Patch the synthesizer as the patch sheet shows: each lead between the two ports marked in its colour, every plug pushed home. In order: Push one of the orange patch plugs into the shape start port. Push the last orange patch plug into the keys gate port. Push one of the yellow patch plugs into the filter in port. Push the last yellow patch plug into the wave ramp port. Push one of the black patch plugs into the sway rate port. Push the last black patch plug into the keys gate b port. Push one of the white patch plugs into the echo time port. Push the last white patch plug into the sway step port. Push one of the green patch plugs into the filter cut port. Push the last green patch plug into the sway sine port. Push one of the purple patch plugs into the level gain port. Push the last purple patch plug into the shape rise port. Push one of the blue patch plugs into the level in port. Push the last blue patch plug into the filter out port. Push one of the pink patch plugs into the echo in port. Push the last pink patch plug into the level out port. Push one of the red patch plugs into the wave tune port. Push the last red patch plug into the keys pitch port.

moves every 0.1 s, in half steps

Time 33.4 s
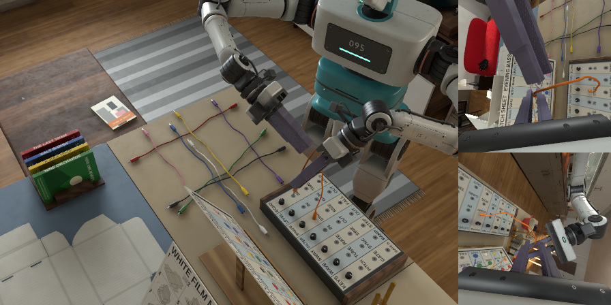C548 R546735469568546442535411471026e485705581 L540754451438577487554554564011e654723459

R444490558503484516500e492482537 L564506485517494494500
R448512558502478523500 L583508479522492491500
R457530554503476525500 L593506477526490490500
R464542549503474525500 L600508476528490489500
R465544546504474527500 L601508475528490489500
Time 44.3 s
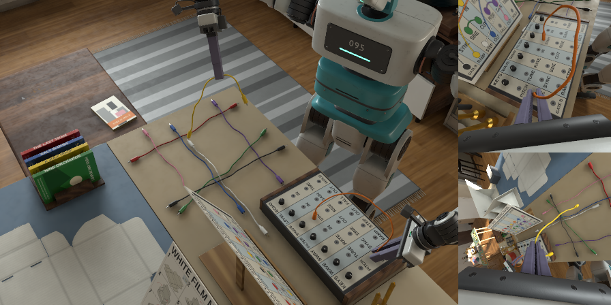C548 R491733530518579441507559581002e484711638 L600813437454586522542500591011e687739469

hold
hold
hold
hold
hold
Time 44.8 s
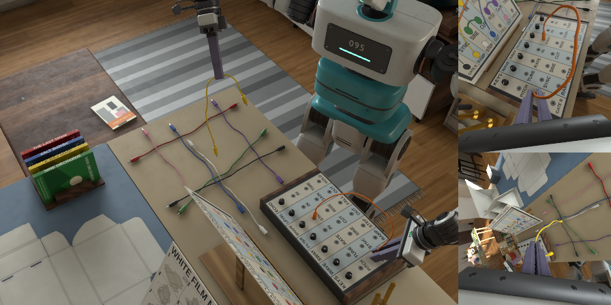C548 R491733530518579441507559581002e484711638 L600813437454586522542500591011e687739469

hold
hold
hold
hold
hold
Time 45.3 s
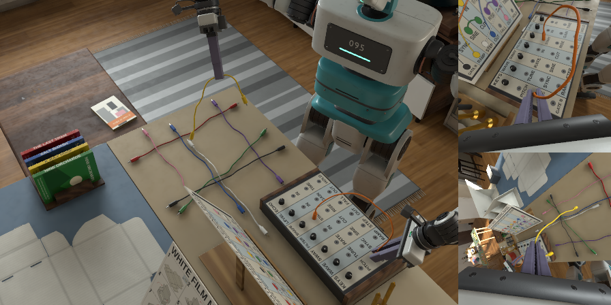C548 R491733530518579441507559581002e484711638 L600813437454586522542500591011e687739469

hold
hold
hold
hold
hold
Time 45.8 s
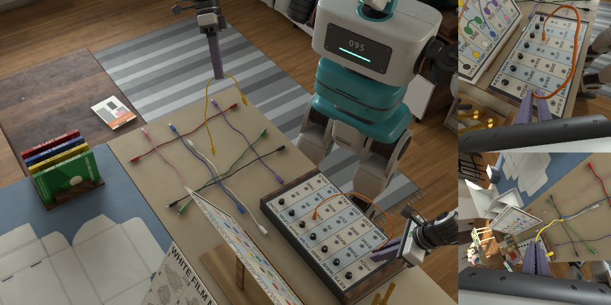C548 R491733530518579441507559581002e484711638 L600813437454586522542500591011e687739469

hold
hold
hold
hold
hold
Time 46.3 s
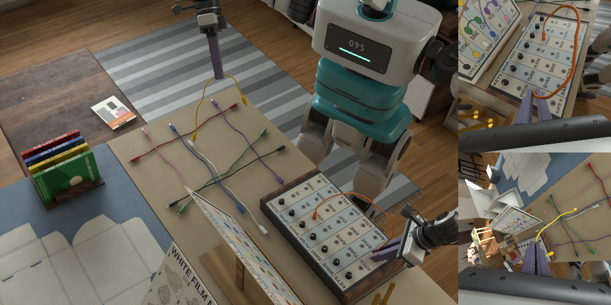C548 R491733530518579441507559581002e484711638 L600813437454586522542500591011e687739469

hold
hold
hold
hold
hold
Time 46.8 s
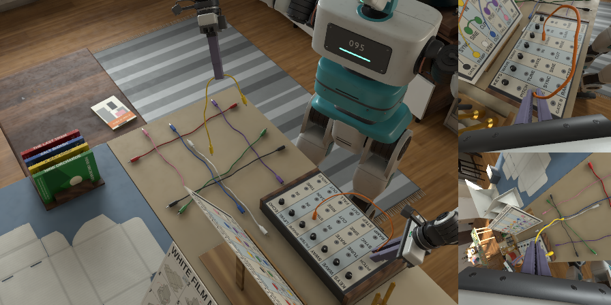C548 R491733530518579441507559581002e484711638 L600813437454586522542500591011e687739469

hold
hold
hold
hold
hold
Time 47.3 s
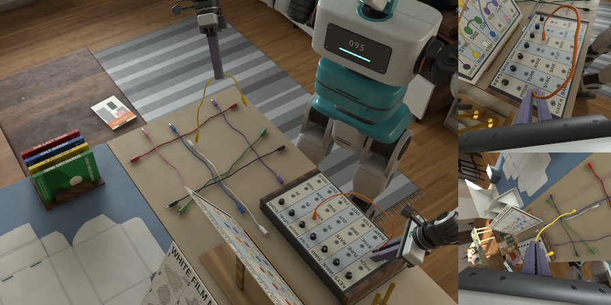C548 R491733530518579441507559581002e484711638 L600813437454586522542500591011e687739469

hold
hold
hold
hold
hold
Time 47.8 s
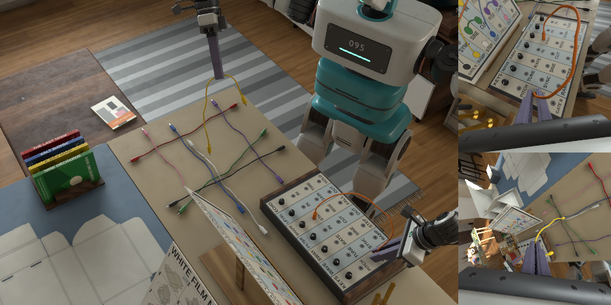C548 R491733530518579441507559581002e484711638 L600813437454586522542500591011e687739469

hold
hold
hold
hold
hold
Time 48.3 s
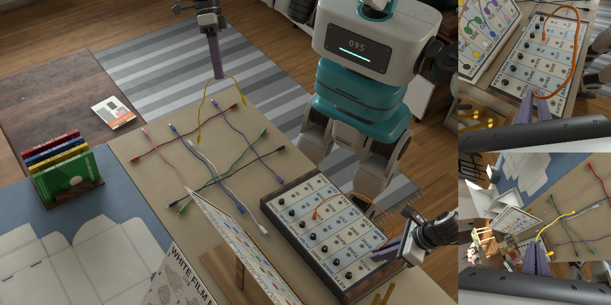C548 R491733530518579441507559581002e484711638 L600813437454586522542500591011e687739469

hold
hold
hold
hold
hold
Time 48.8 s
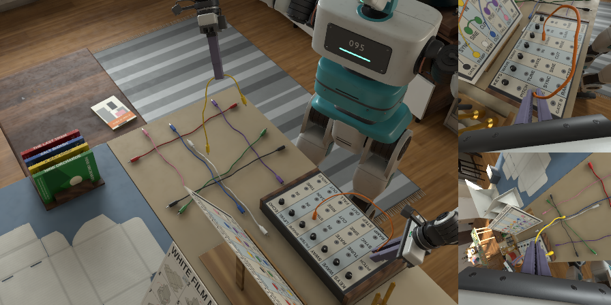C548 R491733530518579441507559581002e484711638 L600813437454586522542500591011e687739469

hold
hold
hold
hold
hold
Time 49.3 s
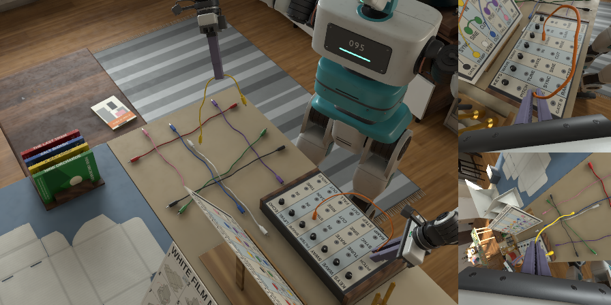C548 R491733530518579441507559581002e484711638 L600813437454586522542500591011e687739469

L500502500501500497510
L500502500501500497508
L502500499500500500500
hold
hold
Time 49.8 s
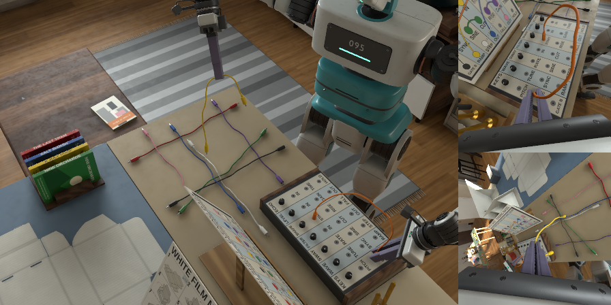C548 R491733530518579441507559581002e484711638 L600813437454586522542499591011e687739469

hold
L500500500
hold
R502498499 L498494501
R505494497498498501500 L502484499
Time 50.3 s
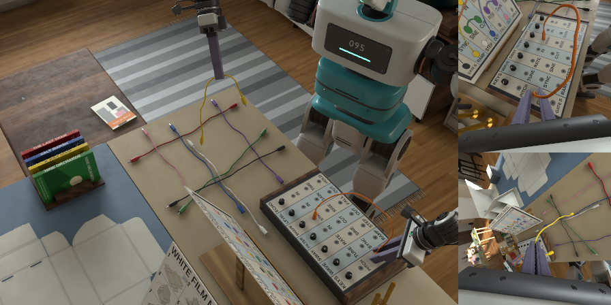C548 R491733530518579441507559581002e484711638 L600813437454586522542499591019e687739469

R512486492498496501500 L506466495
R522476485496494502500 L511440495
R528466480494492501500 L511420495
R533460477492490502500 L505406497
R538454473492490502500 L502398499e503466496
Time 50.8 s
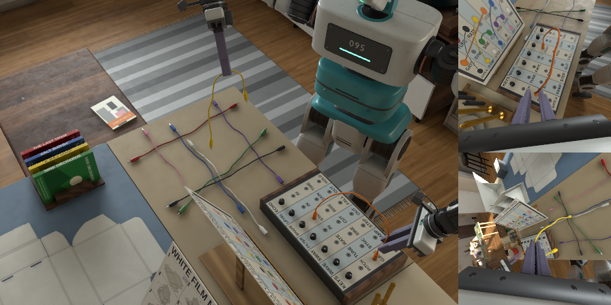C548 R497726525521576439501562578002e483707634 L602795436454586521542500591019e690734470

R544450467492488502500e499466471 L500396500
R551446464489486501500 L500396500
R559442460487486502500 L501398502
R563440456487484502500 L495400504500502500526
R569440453489484501500 L488400508
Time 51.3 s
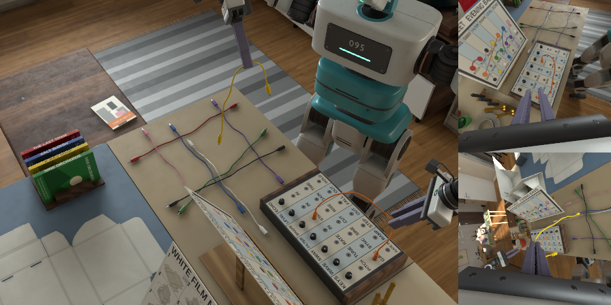C548 R512710515528571435490569571002e483698624 L602766436454586521542500591019e689726468

R569444451489486501500e509458449 L476410519502506499500
R573448449488486503500 L453430536502514499500
R575452448487486502500 L433448550500520500500
R577458447489488501500 L423460557500522500500
R578464446489488501500e519464444 L424466559500520500500e438480481
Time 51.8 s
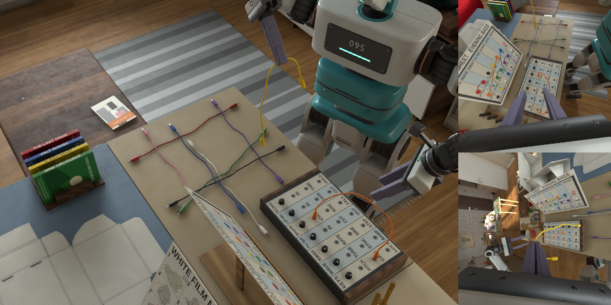C548 R531697502535566433480575563002e486687608 L590748445457587527552499585045e675721462

R579468444489488501500e523466442 L431470554500520500500
R580472445492488502500e526470439 L441476544498516501500
R581478443492490502500e529472437 L459484531499510503500
R581480443491492500500e533474440 L477490518501506502500
R580484445491492500500e535478443
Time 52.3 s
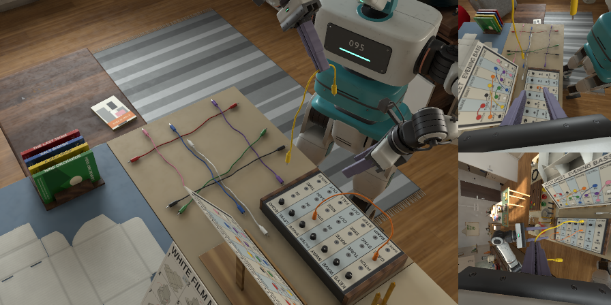C548 R553689486541561433472579555002e495678591 L574742457462587532564500577045e662717460

R571486450494492501500
R558490459496494500500 L500500500
R549492467496496500500
R541492474496496500500
R533494477496496500500
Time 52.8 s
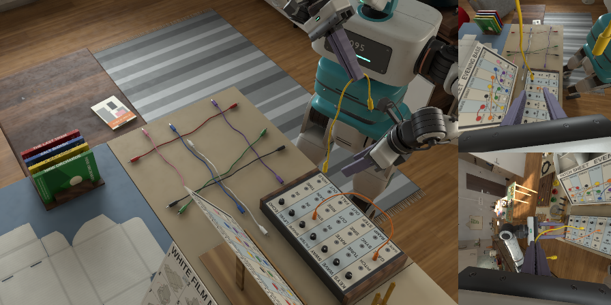C548 R572686474545558433468581549002e503675578 L574741458462587532565500576045e662717460

R526496481
R520498486497498499500
R514496491
R507498497
hold
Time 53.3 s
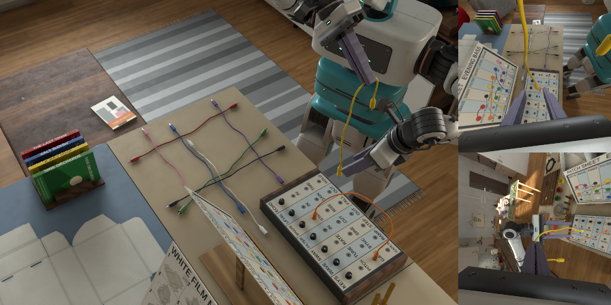C548 R577685470546557432468582547002e506674574 L574741458462587532565500576045e662717460

hold
hold
hold
hold
hold
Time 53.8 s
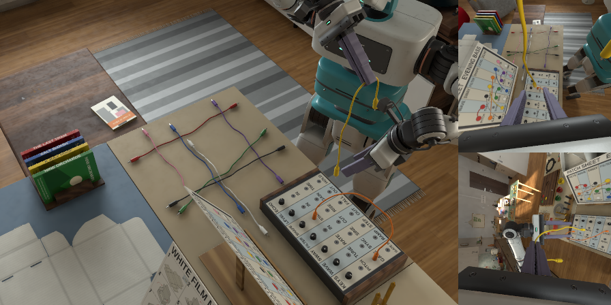C548 R577685470546557432468582547002e506674574 L574742458462587532565500576045e662717460

hold
hold
hold
hold
hold
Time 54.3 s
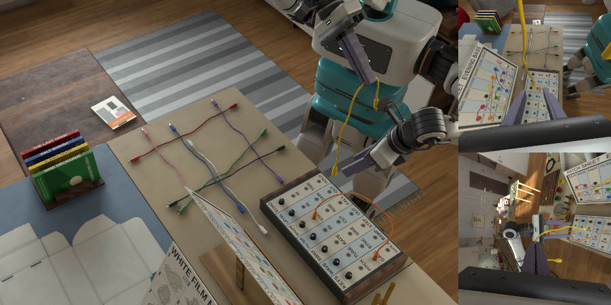C548 R577685470546557432468582547002e506674574 L574742458462587532565500576045e662717460

hold
hold
hold
hold
hold
hold
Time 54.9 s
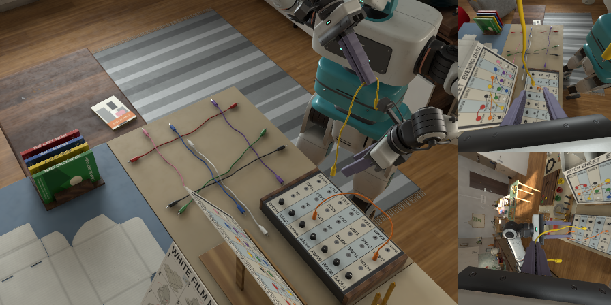C548 R577685470546557432468582547002e506674574 L574741458462587532565500576045e662717460

L496506502
L492512506497500499500
L486522509
R500500500 L480532514496500497489
L476536519495500498500
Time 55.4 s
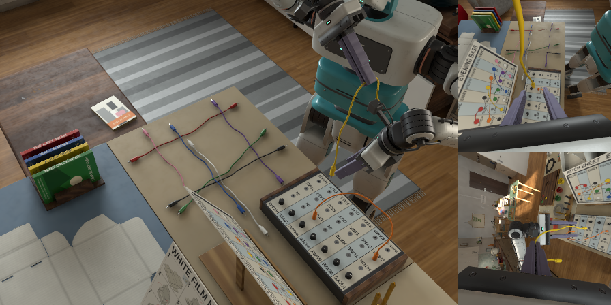C548 R577685470546557432468582547002e506674574 L570747460463588530565501576045e661719459

L476532519
L478526515497500499500
L483520515
L487512511
L494506505
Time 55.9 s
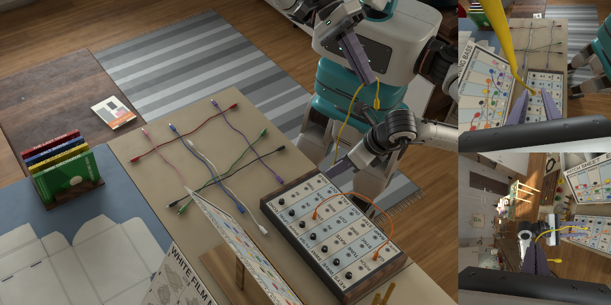C548 R577685470546557432468582547002e506674574 L565753464464589529565502576034e658721459

L496502502
hold
L500500500
L500500500500500500466
hold
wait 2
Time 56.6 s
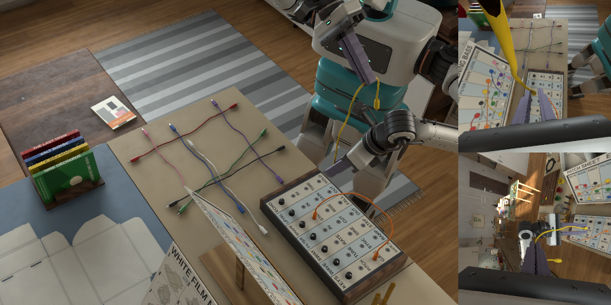C548 R577685470546557432468582547002e506674574 L565753464464589529565502576011e658722459

hold
hold
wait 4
R500510500
R500524500 L502502499
R500546500e487508506 L508510494503500501500
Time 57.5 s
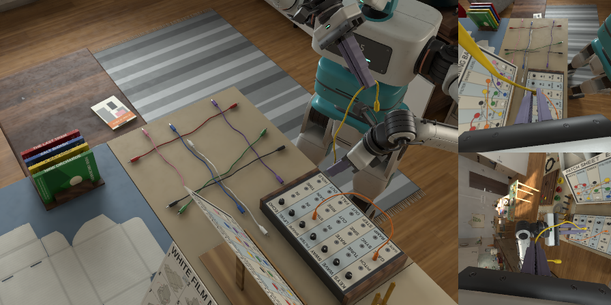C548 R577689470546557432468582547002e505675574 L565754464463589529565502576011e658722459

R500566500e484512508 L514520487504502503500
R500584500e479520503 L518546482505502502500
R499594498e480522501 L518574482505500502500
R500596500 L510594488
R500596500 L503602496e521534506
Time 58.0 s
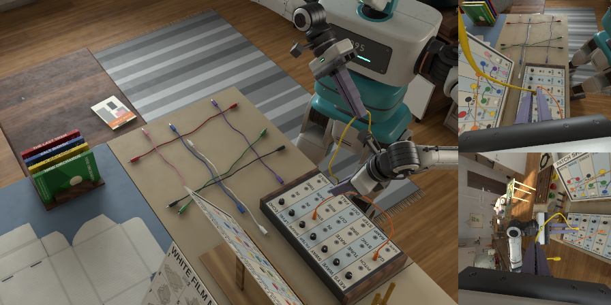C548 R577714470546557432468582547002e500680576 L569772460462587533565500576011e664729460

R498594501 L499606498
R498596501 L500606500
R500596500e499506489 L502606499
R503594501 L502600499
R501584502501500502500 L500578500
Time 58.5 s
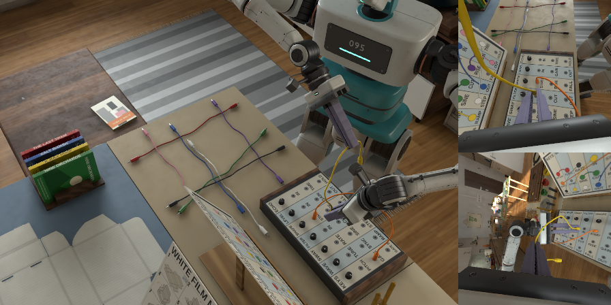C548 R577740470547557432468582547002e499684573 L569801460462587533565500576011e666740462

R498574501 L500554500
R500552500 L500532500
R500532500e508498489 L500518500
R500514500
hold
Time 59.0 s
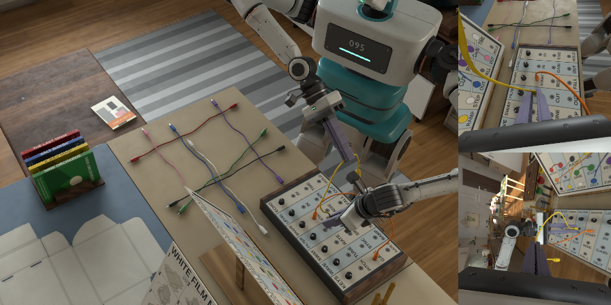C548 R577750470546557432467582547002e501684570 L569807460462587532565500576011e666743462

L500500500
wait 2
L500502500
L499504498
L499510498
L500512500
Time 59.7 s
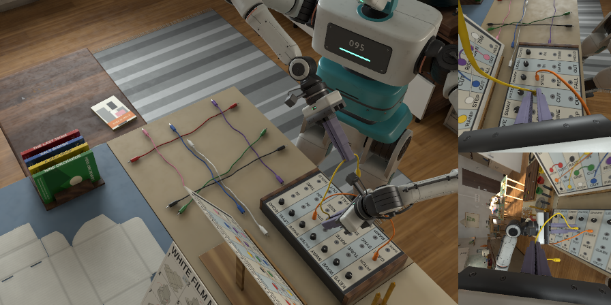C548 R577750470546557432467582547002e501684570 L569809460462587532565500576011e665744462

L500514500
L500512500
L500510500
L500508500
hold
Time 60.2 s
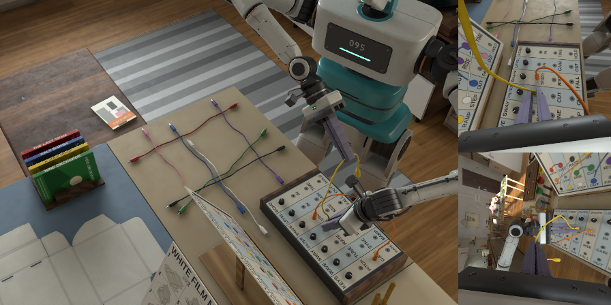C548 R577750470546557432467582547002e501684570 L569811460462587532565500576011e665745463

hold
L500508500
L500512500
L500520500
L500522500
L500524500
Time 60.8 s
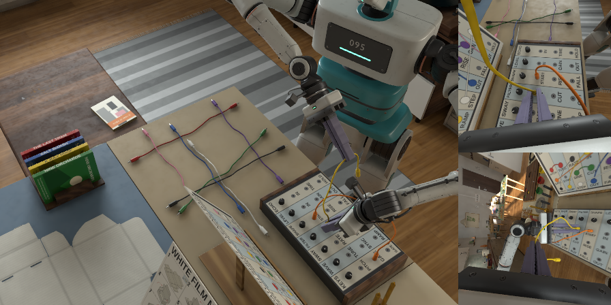C548 R577750471546557432467582547002e501684570 L569813460462586533565500576011e665746463

L500524500
L500518500
L500516500
L500510500
L500504500
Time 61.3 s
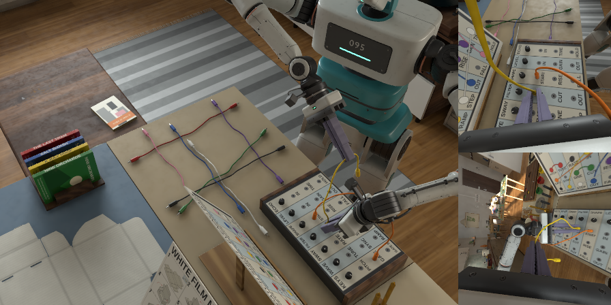C548 R577750470546557432467582547002e501684570 L569813460462586533565500576011e665746463

L500502500
hold
hold
L500502500500500500510
L500502500500500500508
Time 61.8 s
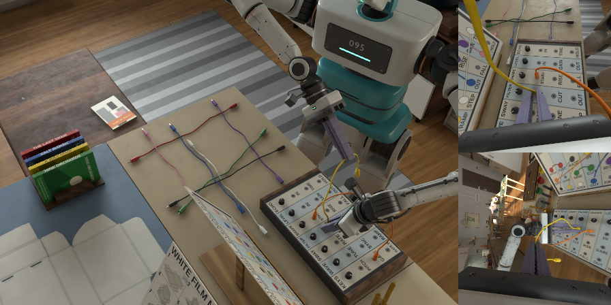C548 R577750470546557432467582547002e501684570 L569813460462587532565500576011e665746463

hold
hold
L501494497
L503482496
L506462495
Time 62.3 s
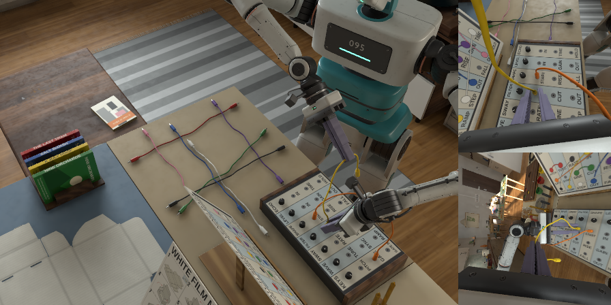C548 R577750470546557432467582547002e501684570 L569812460462587532565500576019e665745463

L510440493e513468494
L507418492
L505406496
L504402498
L504400498
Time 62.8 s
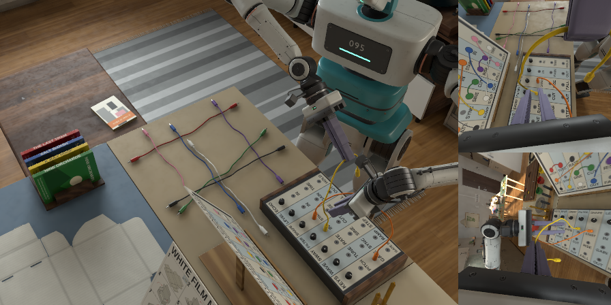C548 R577750470546557432467582547002e501684570 L571786458462587532565501576019e668736461

L508402494
L514404489
L527412491503504496526e501462497
L542424504507510492500e501462497
L553452521512516488500
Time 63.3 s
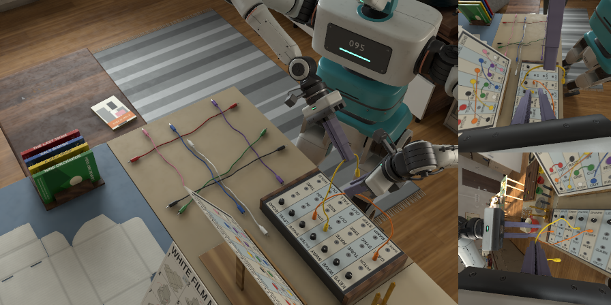C548 R577750470546557432467582547002e501684570 L579763458467587537569495573019e668726460

R500500500 L557490539514522484500
L555514549516524483500
L550522549516522483500
L539518539514518487500
L526512525509512491500
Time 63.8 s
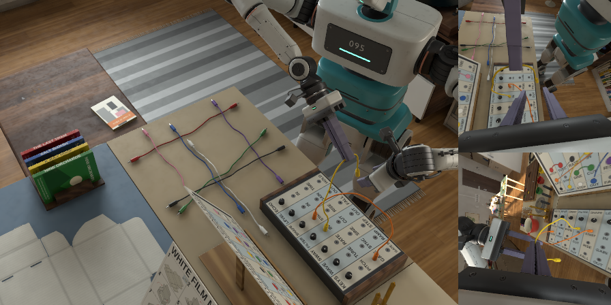C548 R577750470546557432467582547002e501684570 L592766469487584553579477556045e668728460

L513506514504506494500
hold
L501500502
hold
hold
L497504504
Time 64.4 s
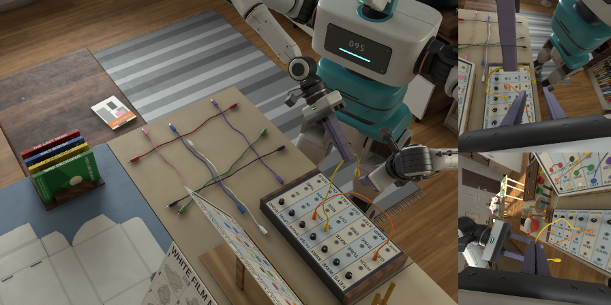C548 R577750470546557432467582547002e501684570 L593766470490584553580475555045e668728460

L495510512
L490520520
L487526528499500498489
L485528534
L485528534499502498500e493504499
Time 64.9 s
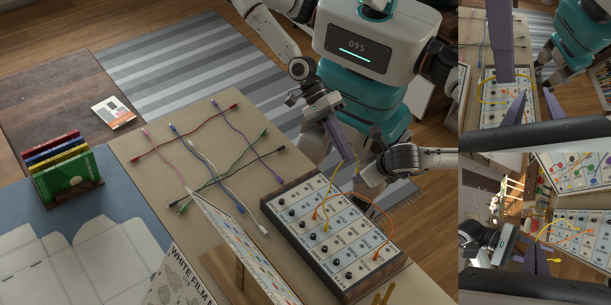C548 R577750470546557432467582547002e501684570 L590772478491584553579474555045e667730460

L487524528
L488518521
L492512515
L497506508
L499502503
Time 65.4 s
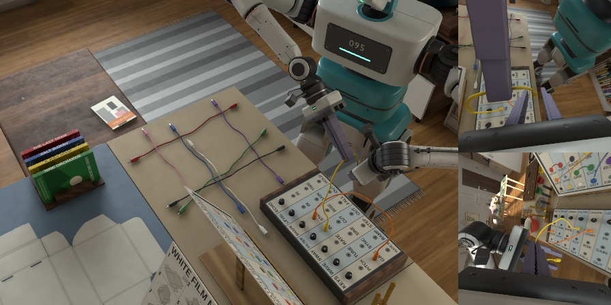C548 R577750470546557432467582547002e501684570 L588776482492584553580474554034e666731460

hold
L500500500500500500466
hold
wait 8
R500500500500500500524
hold
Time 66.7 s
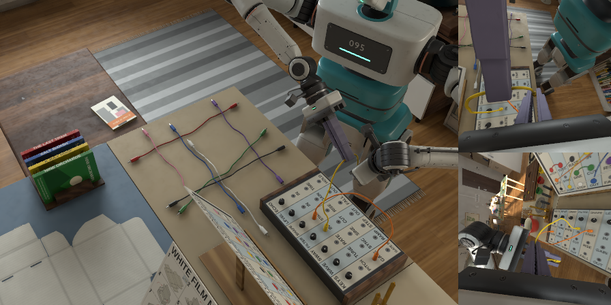C548 R577750470546557432467582547002e501684570 L588776482492584553580474554011e666731460

hold
hold
hold
hold
R497496504
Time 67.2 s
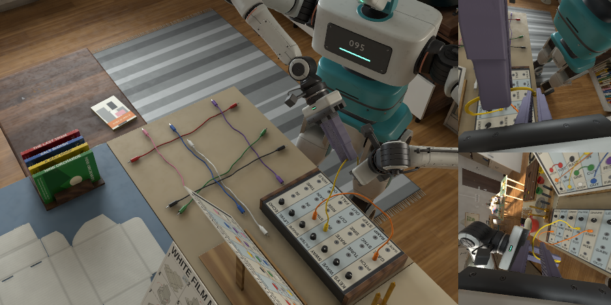C548 R577750470546557432467582547026e501684570 L588776482492584553580474554011e666731460

R494488510
R485472523 L503496496499498503500
R474456537 L507492488497496504500
R459460553506500504500 L515482475495492504500
R446484568515500508500 L525470459493488508500
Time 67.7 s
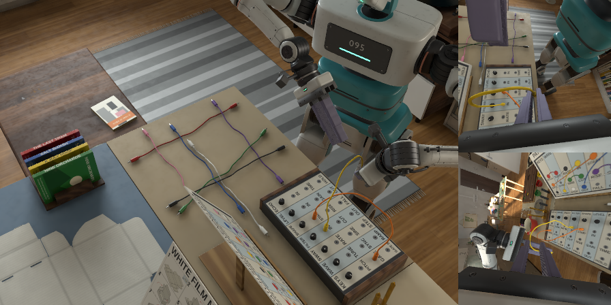C548 R569742481545560434466580550026e495683581 L590773478486585550578478559011e670731461

R438512574522500514500 L535460443491484513500
R436538574527500518500e477512549 L540454432489482514500
R435552572529498519500e485506538 L542454426487480515500
R435558572530500521500 L544460425487480515500
R432560571530500521500 L536492438488484512500
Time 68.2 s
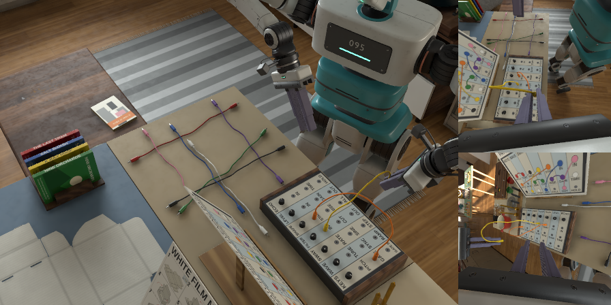C548 R551753501533581452454558567026e489686595 L602762459466587536568496574011e687726467

R434560570530500521500 L523546460493490508500
R434564570529502519491 L511584481497494504500
R435566567529502519500e497502512 L504596494
R438568565529500519500e500500504 L500596500
R439570563527500518500e498504501 L500598500498500501500
